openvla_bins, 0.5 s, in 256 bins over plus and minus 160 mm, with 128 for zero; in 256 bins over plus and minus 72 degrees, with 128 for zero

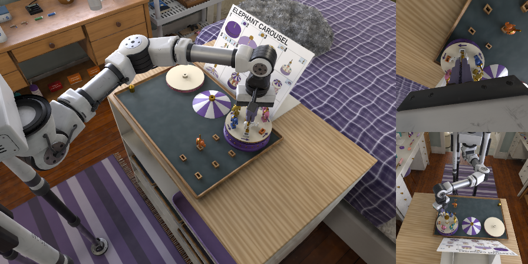R 171 -48 923, 0 62 78, -100 -4 3, 3. Base. Camera 858, 0 -62 -79

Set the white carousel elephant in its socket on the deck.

128 133 134 128 128 127 14 128 128 128
